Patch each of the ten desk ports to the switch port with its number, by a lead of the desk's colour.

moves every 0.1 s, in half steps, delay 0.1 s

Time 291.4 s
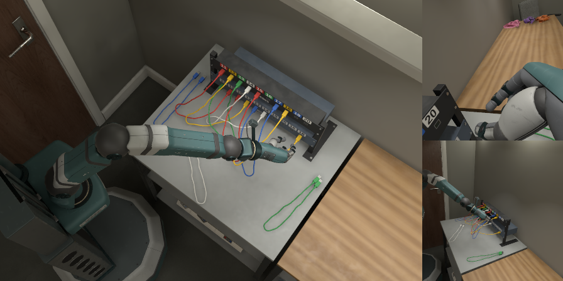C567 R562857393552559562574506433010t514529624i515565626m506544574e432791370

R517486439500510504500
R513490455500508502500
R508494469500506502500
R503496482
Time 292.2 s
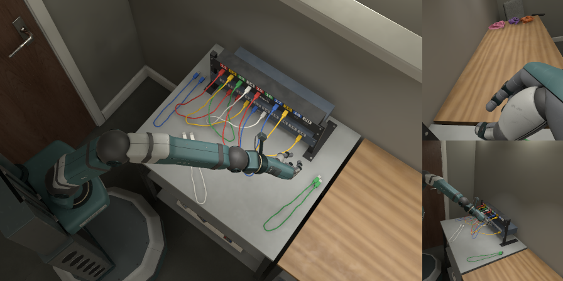C567 R566854379554560559569508428010t514529624i515565626m506544574e433791365

R531574486500502496500
R537590483500502494500
R540602479501504492500
R540604477501504492500
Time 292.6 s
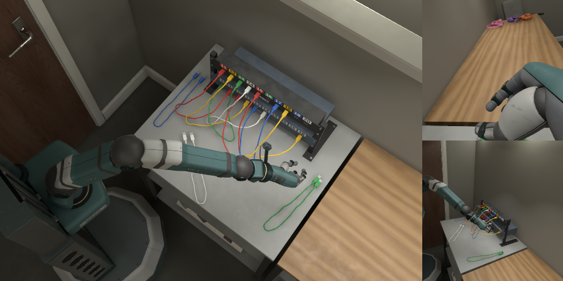C567 R572870376557559558568506427010t514529624i515565626m506544574e441799364

R540602477500504494500
R540602477500504494500
R540602477501504492500
R538600477499504492500
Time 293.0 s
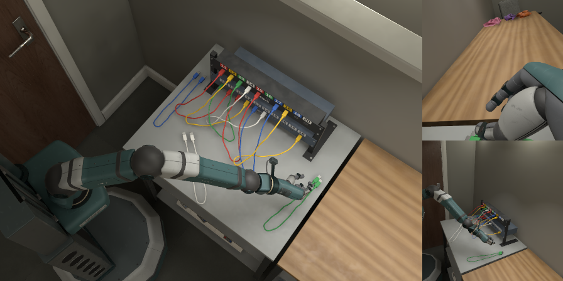C567 R582894371562555556566503425010t514529624i515565626m506544574e455820363

R532582478498502494500
R524564480500502496500
R515544483500502496500
R511532487
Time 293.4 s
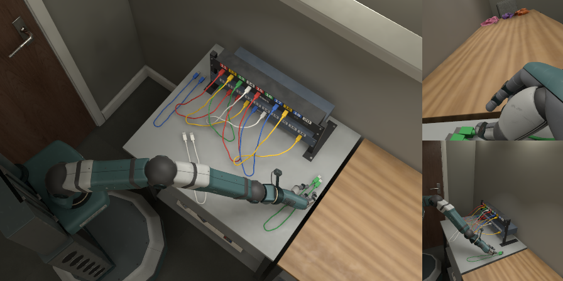C567 R588909368564554555565500424010t514529624i515565626m506544574e461835361

R507516492
R502506496
hold
hold
R504510504
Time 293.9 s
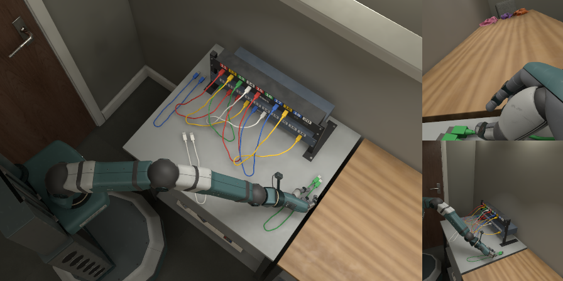C567 R589911367565553555565500424010t514529624i515565626m506544574e461838361

R506520506
R506526506
R504522502500500498500
R500520500
